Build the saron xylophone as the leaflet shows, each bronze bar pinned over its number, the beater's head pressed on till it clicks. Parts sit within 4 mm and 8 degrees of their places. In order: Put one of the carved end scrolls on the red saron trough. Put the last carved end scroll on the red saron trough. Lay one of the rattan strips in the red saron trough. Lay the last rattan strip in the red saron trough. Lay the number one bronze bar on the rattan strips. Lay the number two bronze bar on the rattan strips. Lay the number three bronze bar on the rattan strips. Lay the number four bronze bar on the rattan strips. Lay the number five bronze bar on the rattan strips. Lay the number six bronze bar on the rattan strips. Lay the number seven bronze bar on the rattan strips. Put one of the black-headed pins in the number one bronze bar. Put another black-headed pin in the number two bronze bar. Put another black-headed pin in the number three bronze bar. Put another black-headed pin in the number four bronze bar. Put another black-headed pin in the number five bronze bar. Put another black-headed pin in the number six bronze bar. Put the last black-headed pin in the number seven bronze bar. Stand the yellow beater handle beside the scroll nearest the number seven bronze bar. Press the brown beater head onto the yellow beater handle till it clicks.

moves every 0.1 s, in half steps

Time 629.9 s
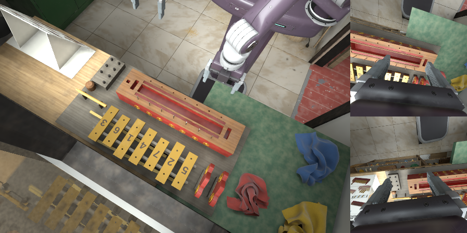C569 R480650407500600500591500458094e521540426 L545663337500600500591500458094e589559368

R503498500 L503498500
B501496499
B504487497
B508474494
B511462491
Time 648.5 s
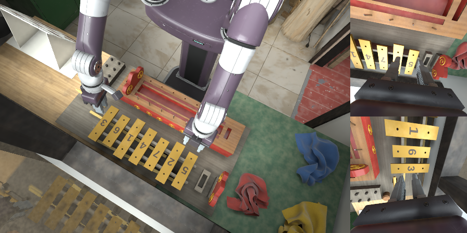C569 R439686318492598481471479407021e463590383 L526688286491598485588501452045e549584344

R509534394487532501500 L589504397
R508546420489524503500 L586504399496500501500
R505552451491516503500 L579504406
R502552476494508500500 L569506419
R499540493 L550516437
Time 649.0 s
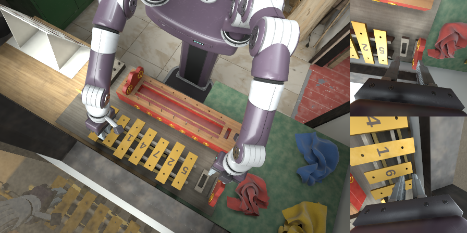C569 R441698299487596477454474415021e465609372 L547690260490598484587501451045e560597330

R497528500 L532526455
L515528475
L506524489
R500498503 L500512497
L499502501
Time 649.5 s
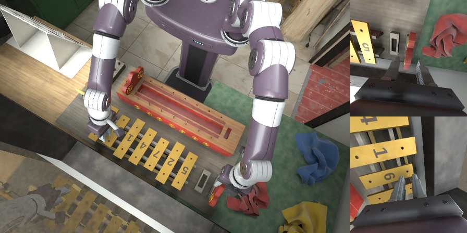C569 R440702299487596476454473416021e464612371 L552696253490598483587501451045e562606325

hold
hold
hold
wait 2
L496496504
hold
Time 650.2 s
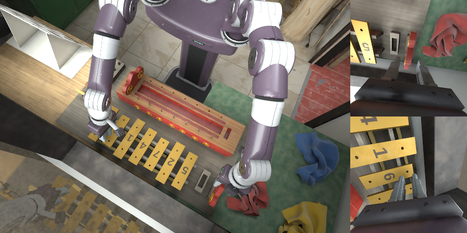C569 R441702299487596476454473416021e464612371 L551696253490598483587500451045e562606325

hold
hold
L499514501
L496532499
L494542497
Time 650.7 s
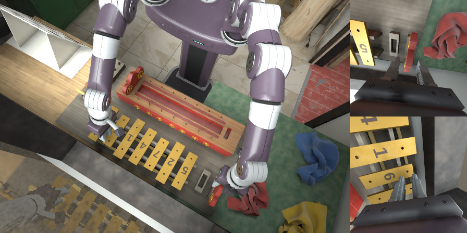C569 R441702299487596476454473416021e464612371 L551701253490598483587500451045e561609324

L496542496
L497534497
L497524500
L497510500
hold
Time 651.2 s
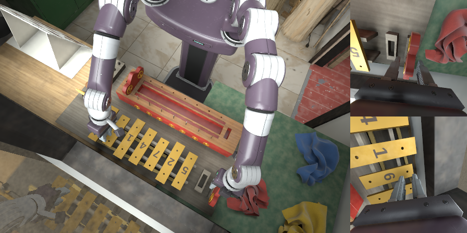C569 R441702299487596476454473416021e464612371 L550708252490598483587500451045e561615322

hold
hold
L500498503500500500460
L500498503500500500460
L499496504500500500460
L499496504500500500480
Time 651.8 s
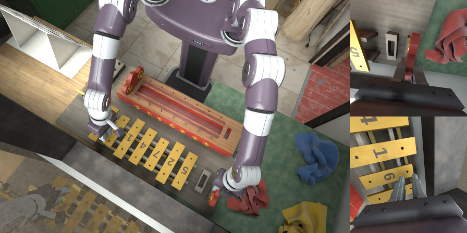C569 R440702299487596476454473416021e464612371 L550708252490598483587500451020e561615322

hold
hold
L500488503
L500470503
L501452504
L501440507
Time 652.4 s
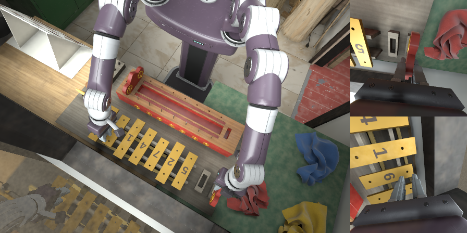C569 R440702299487596476454473416021e464612371 L550702252490598483587500451020e561612323

L507424516
L512404527
L518396547
L522402574
L523428601
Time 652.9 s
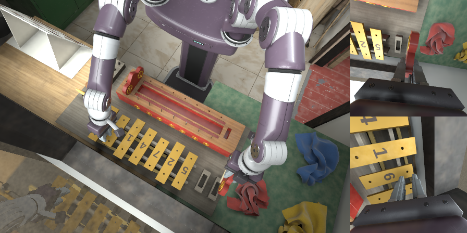C569 R441702299487596476454473416021e464612371 L555678263490598482587500451020e563591334

L522462621501500499500
L523486630
L523496633503498500500
L521504625
Re499504499 L518514611e508464551
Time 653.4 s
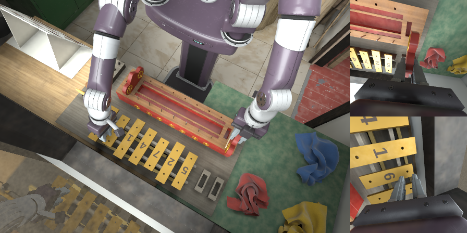C569 R440702299487596476454473416021e464612371 L561676295490598481588500453020e567572355

L513528585
L506542552
L504546527
L501534510
L500518506
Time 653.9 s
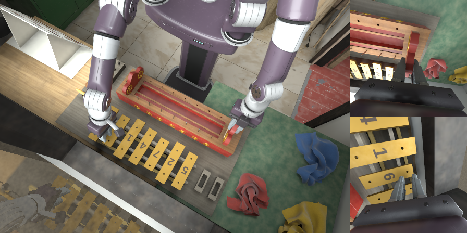C569 R440702299487596476454473416021e464613371 L563686305491598483588500452020e568572356

hold
L500498506
L500498503
hold
hold
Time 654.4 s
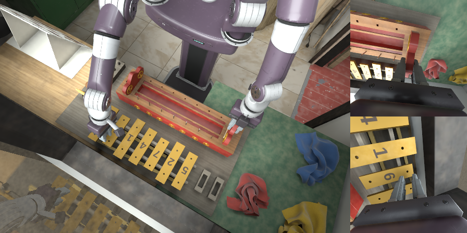C569 R440702299487596476454473416021e464612371 L563687305491598483588500452020e568573356

hold
L503498503
L503502503499500499500
L503504503
L501504501
L501502501
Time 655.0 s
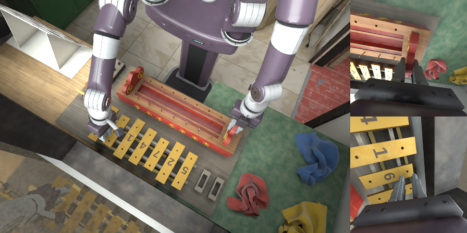C569 R440702299487596476454473416021e464612371 L563688305491598483588500452020e568573355

hold
hold
hold
L501510501
L500524500
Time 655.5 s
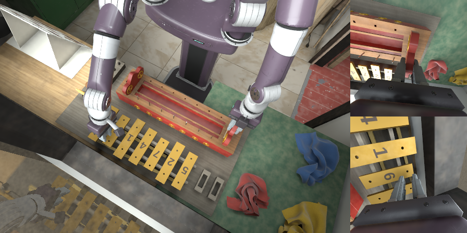C569 R440702299487596476454473416021e464612371 L563690305491598483588500452020e568574354

L499526501
L500520503
L501510501
hold
hold
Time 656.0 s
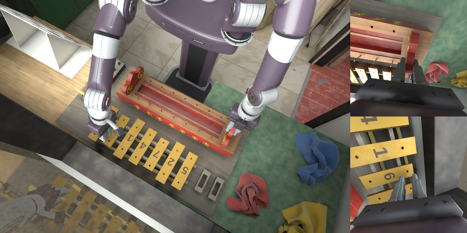C569 R440702299487596476454473416021e464612371 L563694305491598482588500452020e568577352

hold
L501500501499500499525
hold
hold
L499498504500500500500
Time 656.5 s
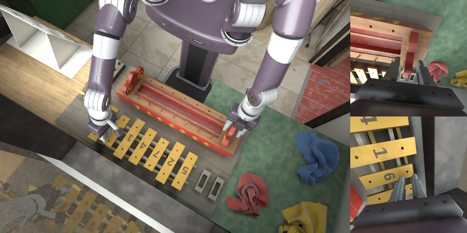C569 R440702299487596476454473416021e464612371 L563694305491598482588499452045e568577352

L499494504
L501478507
L504458510
L505440514500498500500
L505436514503494500500
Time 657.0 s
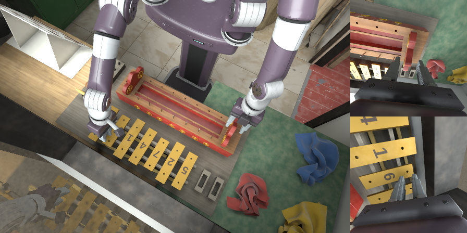C569 R441702299487596476454473416021e464612371 L564684307491598482589499453045e568572357

L504452510507486502500
L503476503510476502500
L501492499513468504500
L501496499514462506500
L501498499515458504500
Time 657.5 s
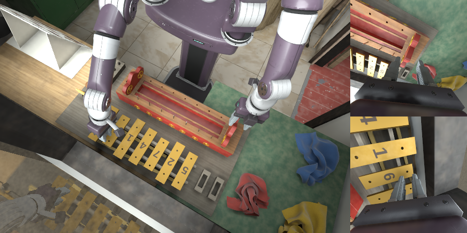C569 R440702299487596476454473416021e464613371 L565680307492599490598506479045e568569359

R498496507 L501496499515458504500
R487494518 L501496499517458506500
R474490534504502499500 L501496499515458507500
R457486559507502496500 L501496499515458504500
R442480578510502496500 L500496497515458504500
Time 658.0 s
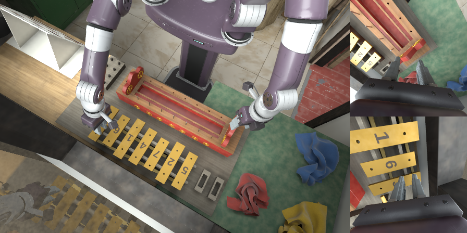C569 R434700308488597479452476415021e461608374 L565679305489599501598511519045e569571354

R429476594511502495500 L499496499515458504500
R424476602513500493500 L499496499514458506500
R426486599513500493500 L500496497514460506500
R434502590513502493500 L500496497514460506500
R454532564510502496500 L500496497514462506500
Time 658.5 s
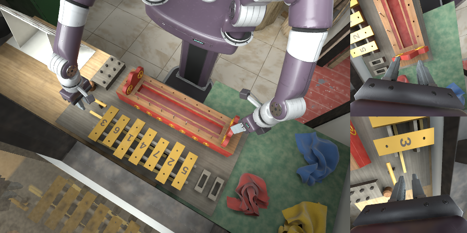C569 R416698331494599489451487414021e449598385 L565679304482598509582510556045e571574350

R471558539 L500496497513468504500
R487566518503500500500 L500498497510474504500
R496558510 L499498499508478503500
R500542503 L500498500504486501500
R500528503 L501498501503492500500
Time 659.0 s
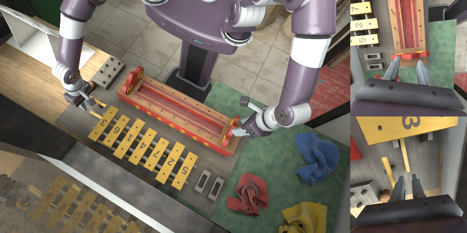C569 R413712335494599491450489414021e445607383 L565679303477597512569507572045e573576348

R500512503 L500498503501496501500
hold
R501498501500500500500
hold
L500498503
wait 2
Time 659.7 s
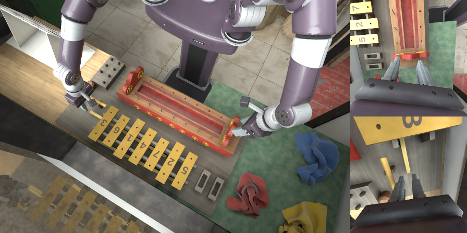C569 R413713335494599491450489414021e445609383 L565679303476596513569507572045e573576347

R504510499
R507522496
R509532492
R509534492
R504532496
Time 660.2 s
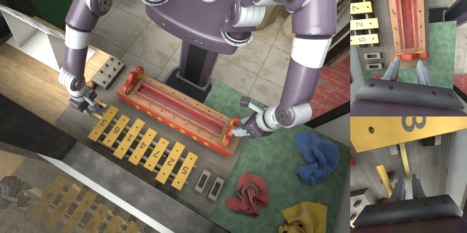C569 R415720333494599491451490414021e445614381 L565679303476596513569507572045e573576347

R501526499
R500520500
R500516500
hold
hold
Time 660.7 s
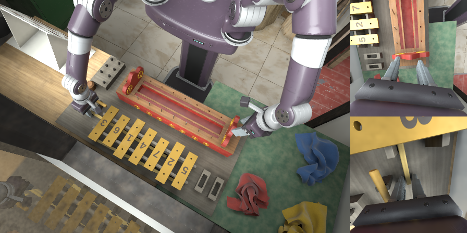C569 R415725332494599491450489414021e445619379 L565679303476596513569507572045e573576347

R500498503
hold
R500498503500500500479
hold
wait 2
R496498501
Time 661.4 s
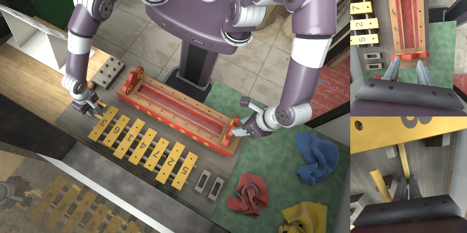C569 R415725332494599491451489414011e445619379 L565679303476596513569507572045e573576347

R480498503
R460498505
R446498508500498500500
R442498506
R453496504
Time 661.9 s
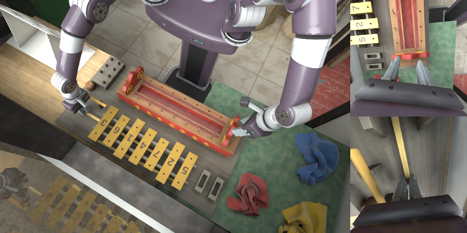C569 R405725333495599491451490413011e439623381 L565679303476596513569507572045e573576347

R470498504
R487498504
hold
R500496503
hold
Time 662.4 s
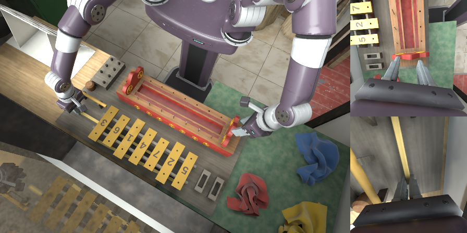C569 R401725333494599491451490413011e437625382 L565679303476596513569507572045e573576347

hold
hold
R501498501499500499514
R501498501499500499512
hold
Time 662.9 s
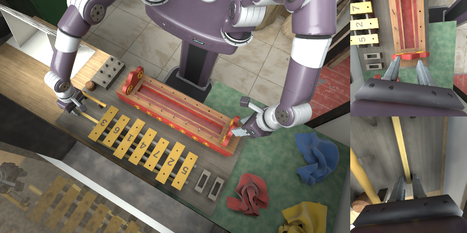C569 R401724333495599491451489413023e437625382 L565679303476596513569507572045e573576347

hold
R507500499499500501500
R520498492497500503500
R536496482494500503500
R550496474493500504500
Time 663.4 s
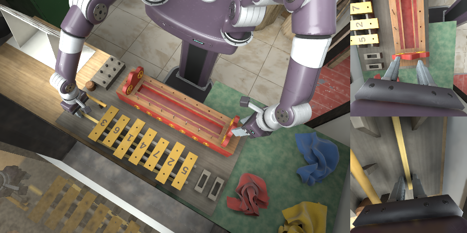C569 R406724330493599488451486414023e440623381 L565679303476596513569507572045e573576347

R557498470489500505500
R561498468489500505500
R557498473490500504500
R547498477494500503500
R537502484
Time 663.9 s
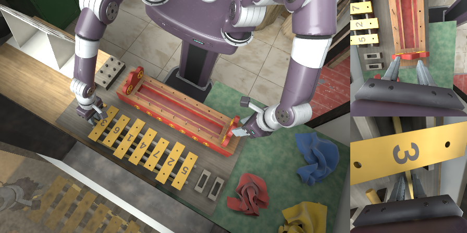C569 R420724323489598481452478415023e449619377 L565679303476596513569507572045e573576347

R524500488
R514500495
hold
hold
hold
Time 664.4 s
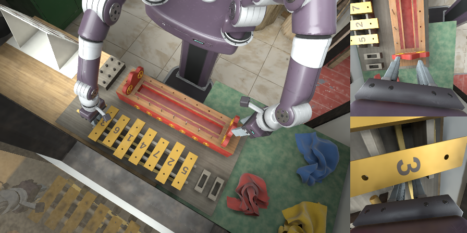C569 R422725321489598481452478415023e451619376 L565679303476596513569507572045e573576347

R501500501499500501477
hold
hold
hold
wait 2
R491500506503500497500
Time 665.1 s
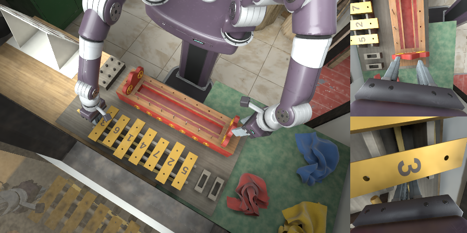C569 R423724321488597481452478415011e451619376 L565679303476596513569507572045e573576347

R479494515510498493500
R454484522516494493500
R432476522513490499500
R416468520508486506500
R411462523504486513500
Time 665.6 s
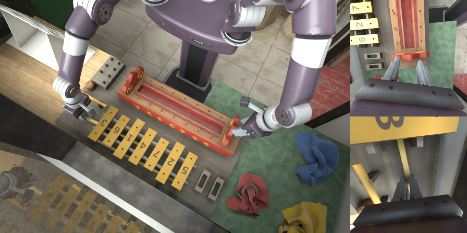C569 R407719326490599490460487409012e444621379 L565679303476596513569507572045e573576347

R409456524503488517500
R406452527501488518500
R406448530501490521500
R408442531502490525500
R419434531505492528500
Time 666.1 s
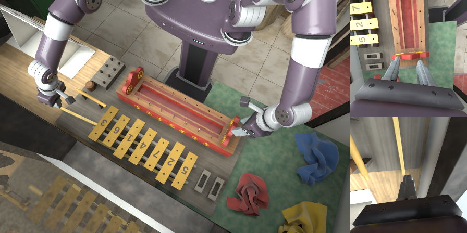C569 R383706334473596490472482406000e437616385 L565679303476596513569507572045e573576347

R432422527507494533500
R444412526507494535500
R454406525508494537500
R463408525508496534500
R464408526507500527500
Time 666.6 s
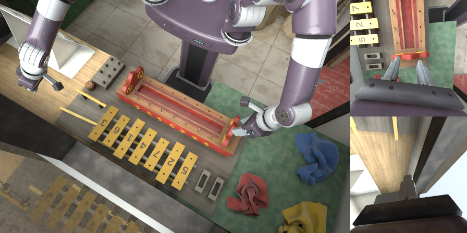C569 R369683340446584494482481403000e439602390 L565679303476596513569507572045e573576347

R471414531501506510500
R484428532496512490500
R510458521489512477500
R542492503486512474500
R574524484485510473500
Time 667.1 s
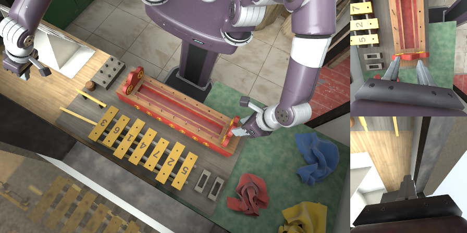C569 R372673345456590492471478407000e440593396 L565679304476596513569507572045e573576347

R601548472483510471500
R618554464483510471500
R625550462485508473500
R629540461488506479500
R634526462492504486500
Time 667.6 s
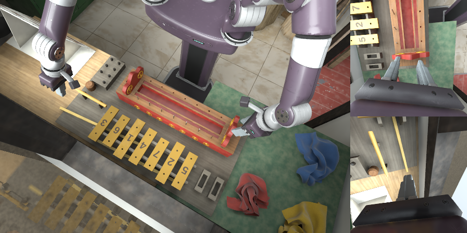C569 R402685334475595483459473413000e448591392 L565679303476596513569507572045e573576347

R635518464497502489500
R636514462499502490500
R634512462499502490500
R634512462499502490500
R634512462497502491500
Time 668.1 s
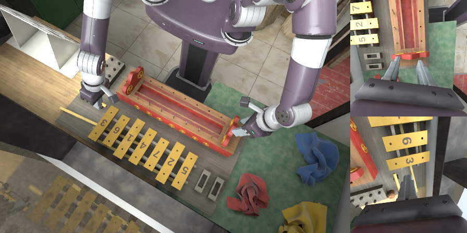C569 R437688323481597482455475414000e464589386 L565679303476596513569507572045e573576347

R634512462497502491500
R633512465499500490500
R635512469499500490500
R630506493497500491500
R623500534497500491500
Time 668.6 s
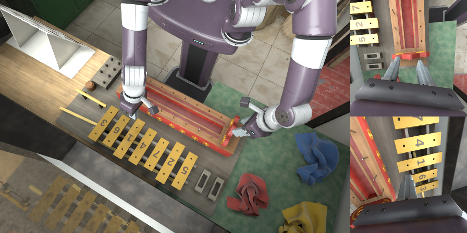C569 R471691317487597481453477415000e480591381 L565679303476596513569507572045e573576347

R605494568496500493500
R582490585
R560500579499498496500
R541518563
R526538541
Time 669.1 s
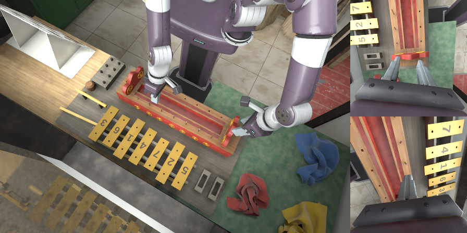C569 R488692334490597479453476415000e490583391 L565679303476596513569507572045e573576347

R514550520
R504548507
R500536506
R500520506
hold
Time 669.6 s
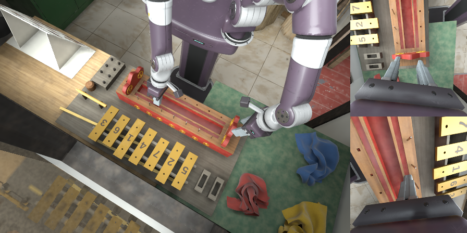C569 R490702336491597479453477415000e491589387 L565679303476596513569507572045e573576347

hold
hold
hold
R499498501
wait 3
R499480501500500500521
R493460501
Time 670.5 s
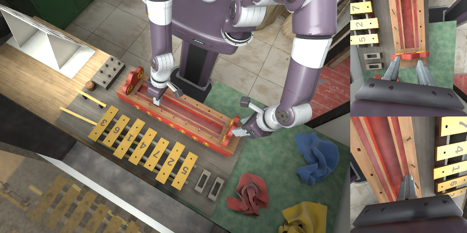C569 R489701336491597479453477415003e491588388 L565679303476596513569507572045e573576347

R470450498
R444454493
R411472489
R387490481
R373500481
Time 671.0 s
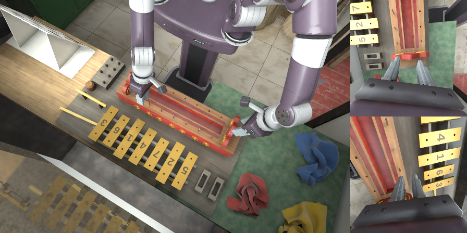C569 R472692333491597479453478414021e481583390 L565679303476596513569507572045e573576347

R370500481501502501500
R370500481
R370500481
R370500481500500503500
R373502481
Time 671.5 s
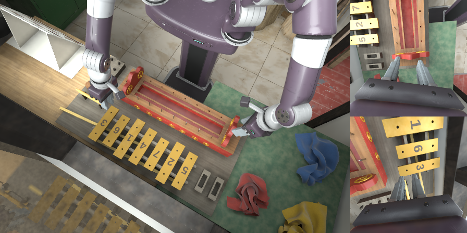C569 R438692328491598481453479414021e462589387 L565679303476596513569507572045e573576347

R390516484
R411532489500502503500
R444544493
R473550498
R492542500
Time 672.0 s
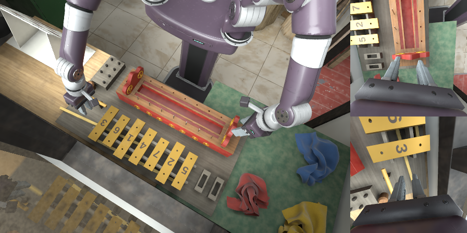C569 R418701325490598481452479415021e451601383 L565679303476596513569507572045e573576347

R499528501
R501512501
R500504503
hold
hold
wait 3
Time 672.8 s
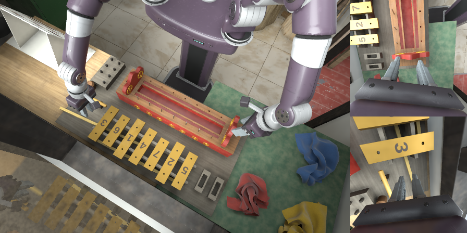C569 R418705325490598481452478415021e450604383 L565679303476596513569507572045e573576347

R489502505500498500500
R473504509501494499500
R457506514504492499500
R446508516504490499500
R450510515503492497500
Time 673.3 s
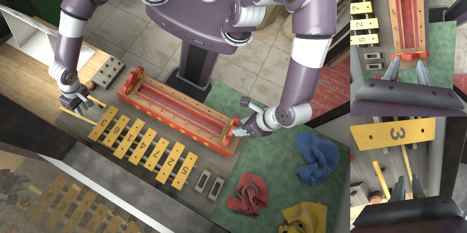C569 R412706327491598483456480412021e445608383 L565679303476596513569507572045e573576347

R459508515503492497500
R472504511
R483502508503498500500
R490498504
hold
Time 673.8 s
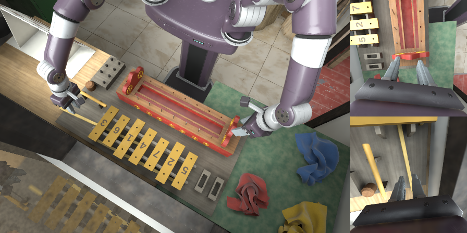C569 R403708329494599485460484410021e441612384 L565679303476596513569507572045e573576347

hold
hold
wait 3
R514508495
R530520488499498501500
R541528479
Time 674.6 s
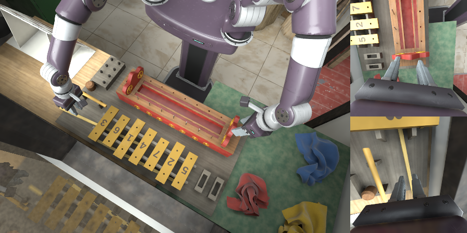C569 R406711328493599485461483410021e442613383 L565679303476596513569507572045e573576347

R547530477
R550534477497500500500
R547536477
R534536481
R521534488
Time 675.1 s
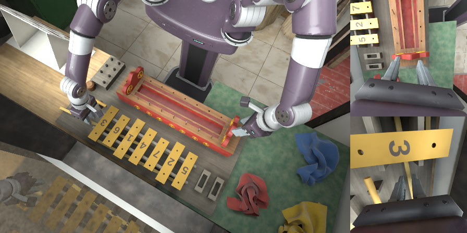C569 R417720321493598484461482410021e448619378 L565679303476596513569507572045e573576347

R510528493
R503520497
R500512500
hold
hold
